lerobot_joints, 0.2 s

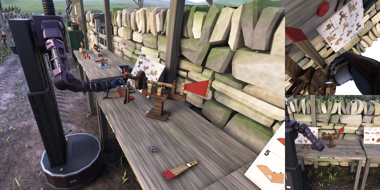R joints 3 42 -49 97 -83 -56 27, 478 -253 184, 72 -68 14, 68 73 0, 12, tips 12 25 104, 20 50 105, 4 50 105, -9 36 47, -19 35 43. Torso joints 808. Base. Camera 228 -1251 617, 31 84 -44, 94 -33 3
{"j1.pos": 3.5, "j2.pos": 41.8, "j3.pos": -48.9, "j4.pos": 96.6, "j5.pos": -83.2, "j6.pos": -55.6, "j7.pos": 27.1, "grip.pos": 15, "thumb_x.pos": 11.7, "thumb_y.pos": 25.0, "thumb_z.pos": 104.2, "index_x.pos": 19.5, "index_y.pos": 49.9, "index_z.pos": 105.1, "middle_x.pos": 3.8, "middle_y.pos": 50.0, "middle_z.pos": 105.2, "ring_x.pos": -8.7, "ring_y.pos": 35.9, "ring_z.pos": 47.2, "little_x.pos": -18.5, "little_y.pos": 34.9, "little_z.pos": 42.6, "t1.pos": 807.8, "forward.pos": 0.0, "left.pos": 0.0, "turn_left.pos": 0.0}

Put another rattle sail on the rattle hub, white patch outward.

{"j1.pos": 7.4, "j2.pos": 41.1, "j3.pos": -49.4, "j4.pos": 89.7, "j5.pos": -88.3, "j6.pos": -54.5, "j7.pos": 32.2, "grip.pos": 1, "thumb_x.pos": 13.6, "thumb_y.pos": 49.1, "thumb_z.pos": 94.3, "index_x.pos": 17.3, "index_y.pos": 36.2, "index_z.pos": 99.3, "middle_x.pos": 4.1, "middle_y.pos": 37.4, "middle_z.pos": 99.3, "ring_x.pos": -9.1, "ring_y.pos": 36.3, "ring_z.pos": 47.2, "little_x.pos": -18.3, "little_y.pos": 34.9, "little_z.pos": 42.5, "t1.pos": 807.9, "forward.pos": 0.1, "left.pos": -0.1, "turn_left.pos": 0.0}
